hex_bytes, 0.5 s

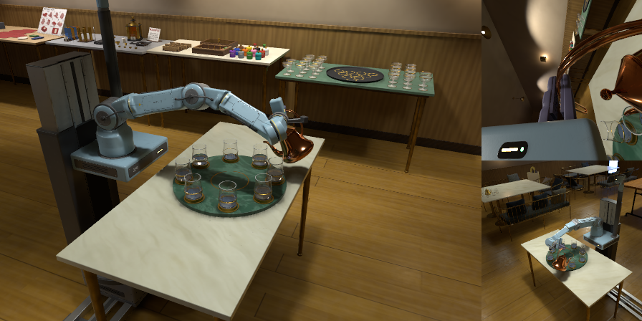R 176 542 1441, 28 -5 96, 32 95 -5, 6. Base. Camera 827, 0 47 88, 100 0 0

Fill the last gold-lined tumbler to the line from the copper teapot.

800800800800800800FFF800800800
